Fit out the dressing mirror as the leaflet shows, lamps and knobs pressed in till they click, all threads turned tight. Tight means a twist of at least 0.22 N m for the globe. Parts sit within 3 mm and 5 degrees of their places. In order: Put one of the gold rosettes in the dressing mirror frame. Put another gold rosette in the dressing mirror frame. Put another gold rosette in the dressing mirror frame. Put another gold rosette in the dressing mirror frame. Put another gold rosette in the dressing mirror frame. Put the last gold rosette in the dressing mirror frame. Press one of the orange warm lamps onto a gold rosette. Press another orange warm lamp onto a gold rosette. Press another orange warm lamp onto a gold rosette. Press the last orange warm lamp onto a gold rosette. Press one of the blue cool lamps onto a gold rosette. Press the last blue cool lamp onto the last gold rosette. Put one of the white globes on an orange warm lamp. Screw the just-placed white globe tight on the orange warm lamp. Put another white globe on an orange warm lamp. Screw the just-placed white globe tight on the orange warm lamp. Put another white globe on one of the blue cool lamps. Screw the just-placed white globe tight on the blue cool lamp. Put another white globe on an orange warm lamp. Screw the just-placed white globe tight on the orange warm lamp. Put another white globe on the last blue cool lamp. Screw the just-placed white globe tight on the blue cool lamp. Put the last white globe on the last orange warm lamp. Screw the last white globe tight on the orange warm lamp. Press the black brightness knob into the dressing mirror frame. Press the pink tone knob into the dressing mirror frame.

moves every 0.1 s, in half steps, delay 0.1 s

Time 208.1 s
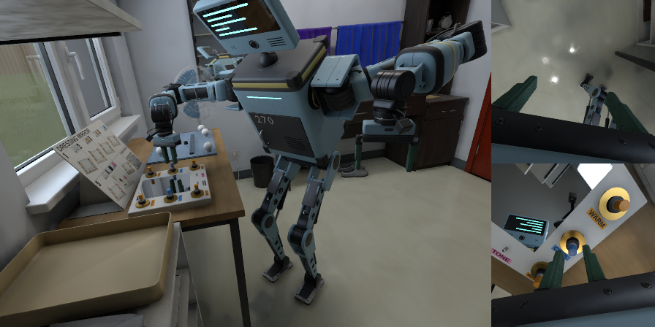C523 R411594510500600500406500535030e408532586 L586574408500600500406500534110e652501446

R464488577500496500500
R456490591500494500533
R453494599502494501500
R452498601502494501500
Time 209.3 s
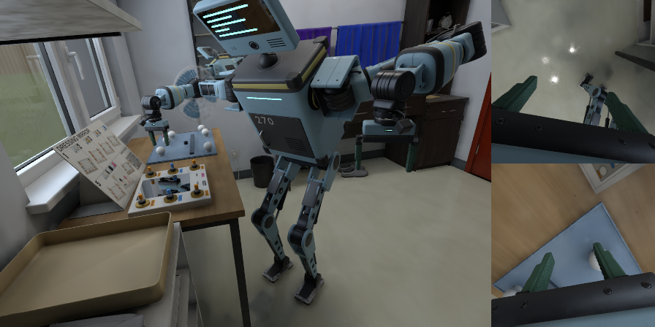C523 R383592568500600500403500524063e434531626 L586574408500600500406500534110e652502447

R472520561
R482520536
R493510514
R498502503
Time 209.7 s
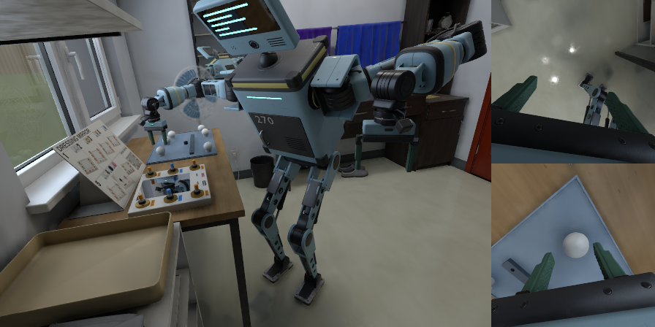C523 R377595581500600500402500521063e437531628 L586574408500600500406500534110e652501446

hold
hold
R498514499
R497528501
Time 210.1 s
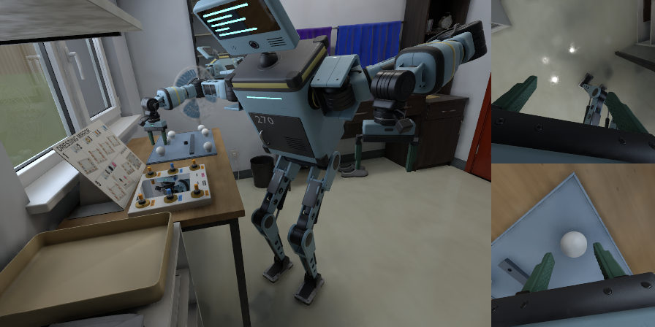C523 R376596582500600500402500521063e437531628 L586574408500600500406500534110e652501446

R499540502
R500546500
R500540500500498500500
R500528500
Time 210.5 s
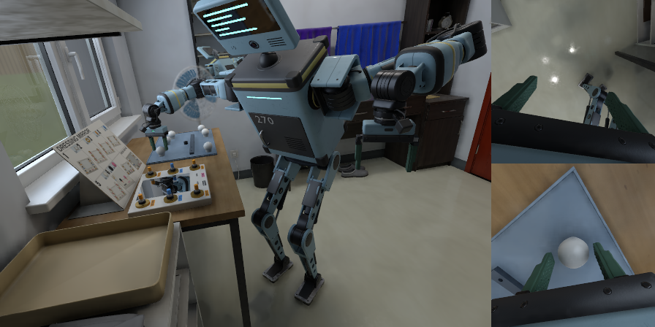C523 R376604582500600500402500521063e436531627 L586574408500600500406500534110e652501446

R500514500
hold
hold
R500500500500500500478
hold
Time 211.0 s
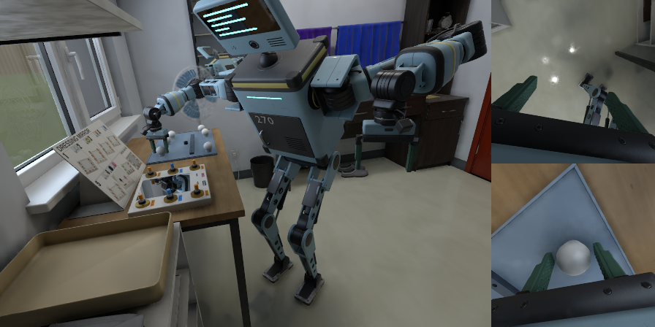C523 R376607582500600500402500521063e435531627 L586574408500600500406500534110e652501446

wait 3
R500500500500500500492
hold
hold
R501480498500498500500
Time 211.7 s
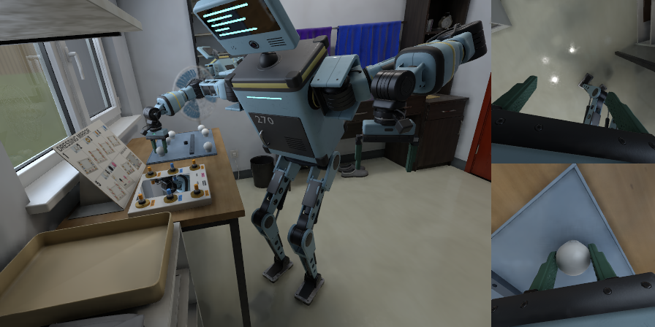C523 R376607582500600500402500520048e435531627 L586574408500600500406500534110e652501446

R502454494500494500500
R503432475500486500500
R506422453499478497500e487502494
R512430426499466497500e473504479
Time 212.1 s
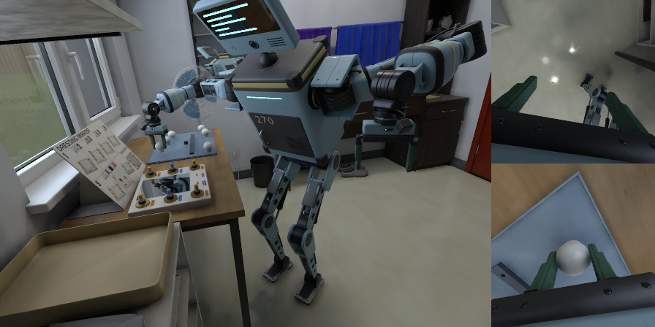C523 R376599580499600500401499515048e436531627 L586574408500600500406500534110e652501446

R515448408500456500500e464500468
R518468396500450500500e454498458
R519480392500450500500
R518490389499450497500
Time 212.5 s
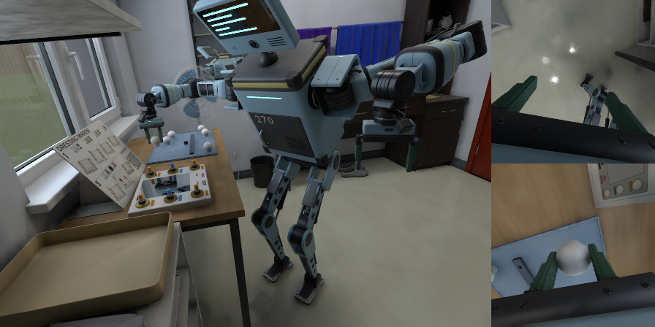C523 R380586562500600500401500485048e429531621 L586574408500600500406500534110e652501446

R518496389499452497500
R518500389498452499500
R520502390497450501500
R520502390500450500500
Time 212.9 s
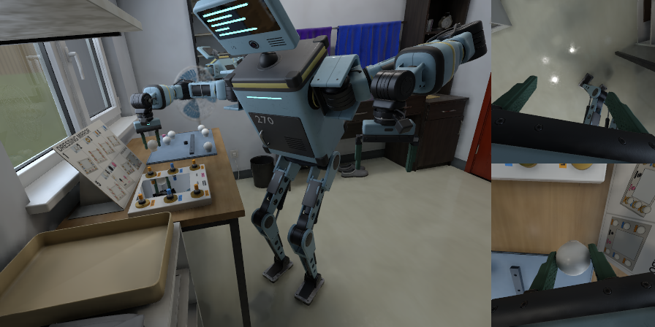C523 R384585538500600500413501450048e417530607 L586574408500600500406500534110e652501446

R520502390500452500500e459492416
R517500390498452499500
R517500390498452499500
R520502390500452500500
